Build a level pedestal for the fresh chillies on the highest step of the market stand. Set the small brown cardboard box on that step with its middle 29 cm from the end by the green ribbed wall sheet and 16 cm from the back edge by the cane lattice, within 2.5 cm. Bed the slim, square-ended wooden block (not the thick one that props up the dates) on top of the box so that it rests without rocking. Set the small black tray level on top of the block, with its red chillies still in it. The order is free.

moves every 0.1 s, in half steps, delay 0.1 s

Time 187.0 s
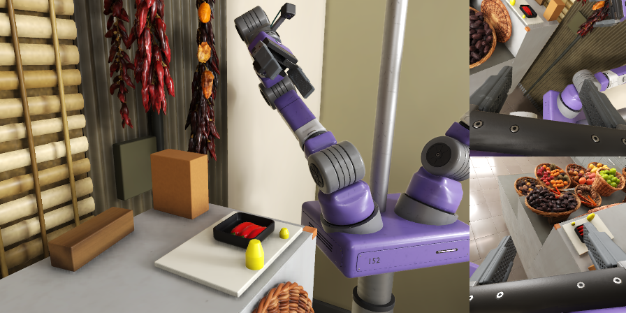C515 R530513435531553421427460444094e534523539 L635511404409542505489466593094e685499475

hold
R496498495496506499500
R488496485492514497500
R482496476488520497500
R478496468483526496486
R474496463480532494500
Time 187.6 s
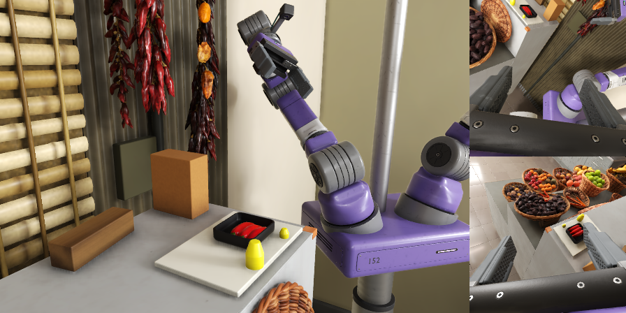C515 R526512430520545413419457459081e538523541 L635511404409542505489466593094e685499475

R471496464480532494500
R469496463482532495500
R467498459482532495500
R465502455482532495500
R462504453483532496500
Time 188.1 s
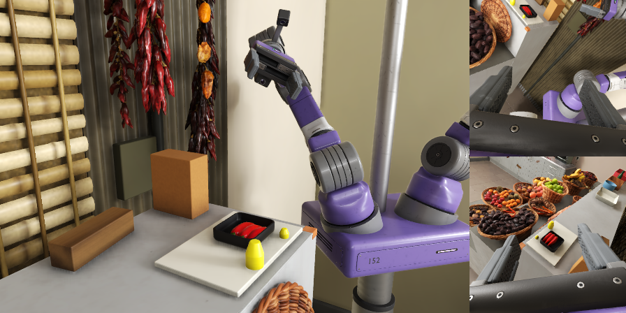C515 R517511419494528404410458493080e548519541 L635511404409542505489466593094e685499475

R456506447483534496500
R450510441482534495500
R443514441483532493500
R435516445483532493500
R431518452484534494500
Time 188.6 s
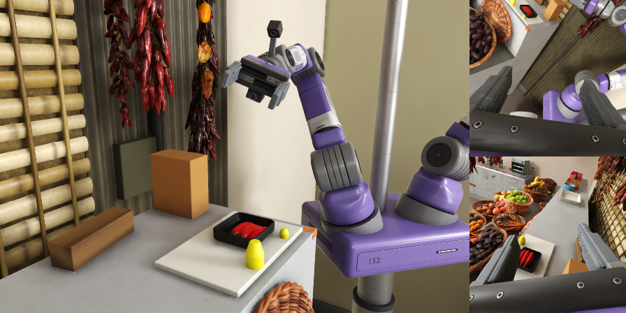C515 R503514404465514407411464528080e553504527 L635511404409542505489466593094e685499475

R430520461486534493500
R432522472484534492500e509454417
R436520484484534492500
R448518492487534491500
R459516497487532491500
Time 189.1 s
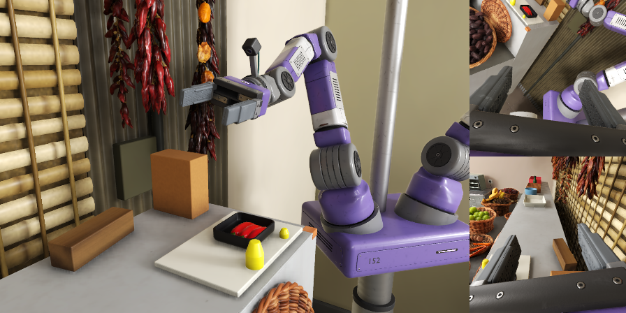C515 R485520397438506422423477559080e556492505 L635511404409542505489466593094e685499475

R472514498486532488500
R486510500486532488500
R501504506487532487500
R513500513487532487500
R516494523487534487500
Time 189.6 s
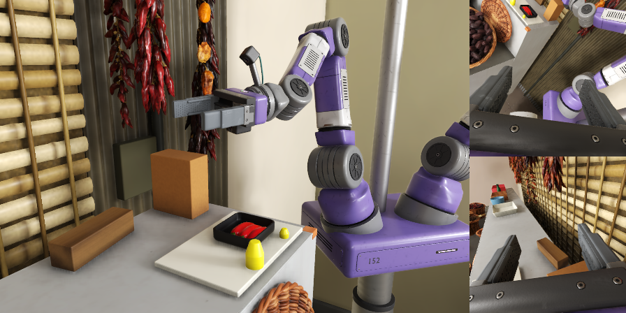C515 R482522398420506441440492580080e559489495 L635511404409542505489466593094e685499475

R516494530491534484500
R512494529492532483500e528498490
R506494528492532483500
R499498523493532481500
R495502518494530479500
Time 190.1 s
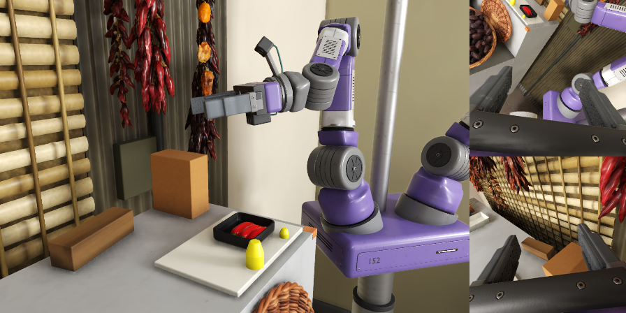C515 R485520406406516470471507595080e566488490 L635511404409542505489466593094e685499475

R489506512497530479500
R488510507498530477500
R486514503499528476500
R483518501499528476500
R481520500499528476500
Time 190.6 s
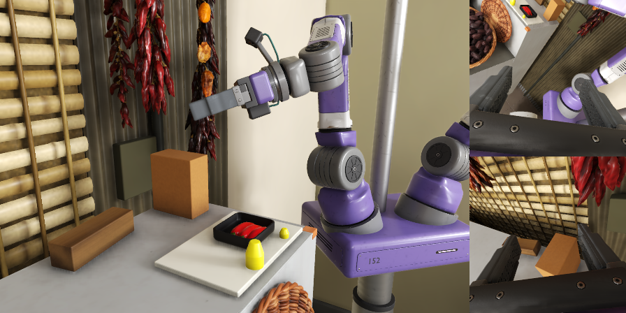C515 R482523407407537496500512599080e557488481 L635511404409542505489466593094e685499475

R479522498499528476500
R482522495501528477500
R484524494501528477500
R487526494501528477500
R489526495501528477500
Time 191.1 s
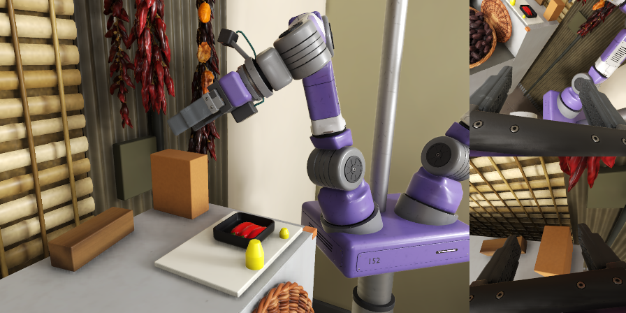C515 R477530406420557520529508595080e541492468 L635511404409542505489466593094e685499475

R491526496500528478500
R493528496500528478500
R498524496500524481500
R499516497502516487500
R498508499500508493500
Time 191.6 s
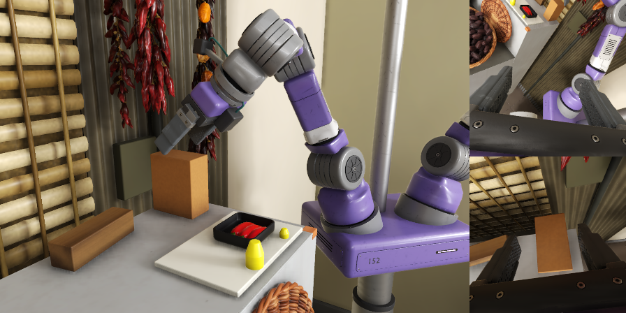C515 R476536405439570536551500586080e530499457 L635511404409542505489466593094e685499475

hold
hold
hold
R499504502
R497524505
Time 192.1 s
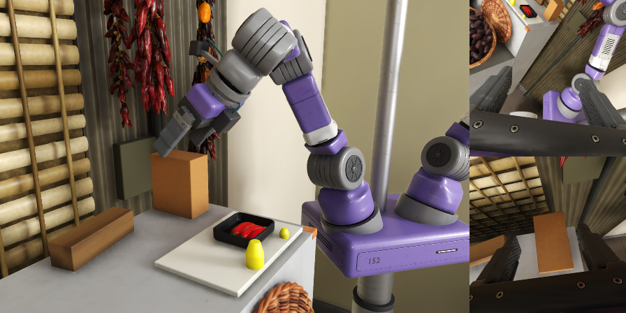C515 R476537405440571537552500585080e529500457 L635511404409542505489466593094e685499475

R494544508500502500500
R492548509
R493544507
R494536506
R494528506
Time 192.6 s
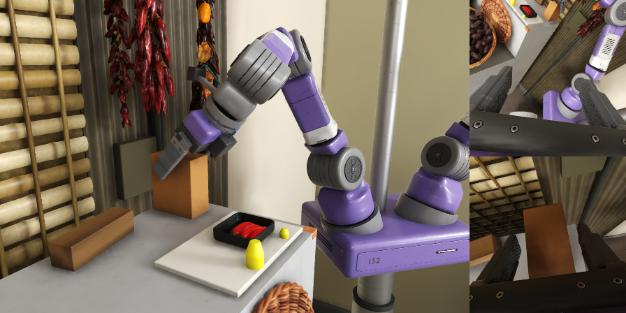C515 R474548407440571537553500585080e529500458 L635511404409542505489466593094e685499475

R496516502
hold
hold
R500498500500500500497
hold
hold
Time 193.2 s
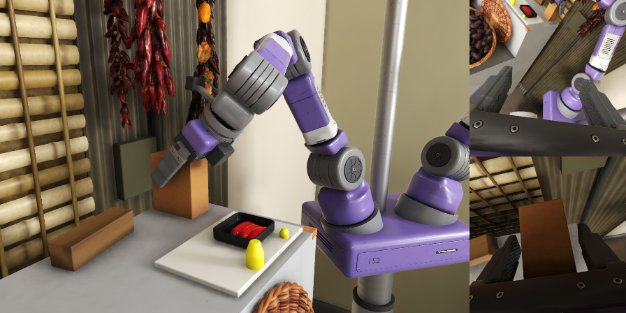C515 R473551408440571537553500585080e528500458 L635511404409542505489466593094e685499475

R500500500500500500497
R500500500500500500497
hold
R500500500500500500497
hold
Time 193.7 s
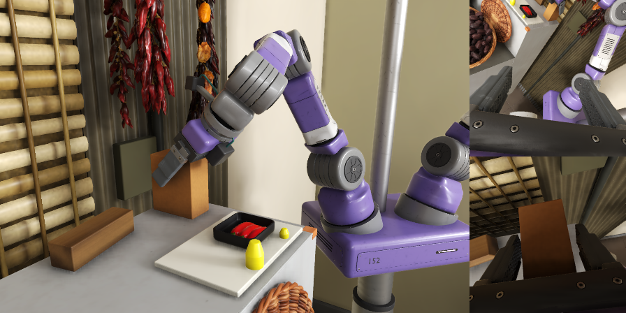C515 R473550408440571537553500585071e528500458 L635511404409542505489466593094e685499475

R500500500500500500497
hold
R500500500500500500497
hold
R500500500500500500497
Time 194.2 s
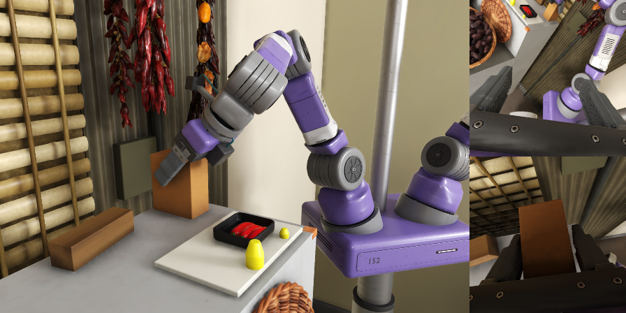C515 R473550408440571537553500585065e528500458 L635511404409542505489466593094e685499475

hold
R500500500500500500497
hold
R500500500500500500497
hold
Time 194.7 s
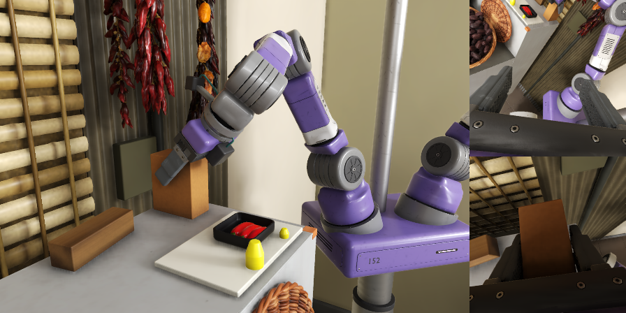C515 R473550408440571537553500585056e528500458 L635511404409542505489466593094e685499475

R500500500500500500497
hold
R500500500500500500497
hold
R500500500500500500497
R500500500500500500497
R500500500500500500497
hold
R500500500500500500497
R501498498500498500500
R505490489500490500500
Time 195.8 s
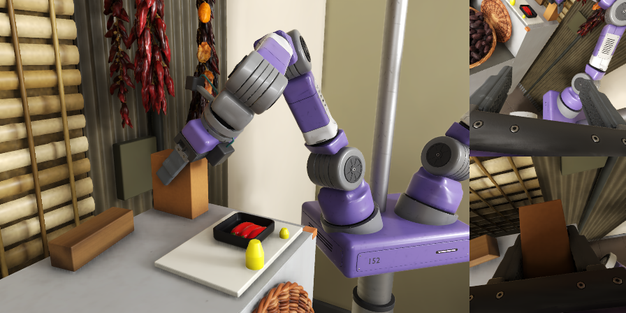C515 R473550408440571537552500585053e529500458 L635511404409542505489466593094e685499475

R508478477500478500500
R512466460500470500497
R513458444500464500500
R508462433500462500500
R500472431500462500500
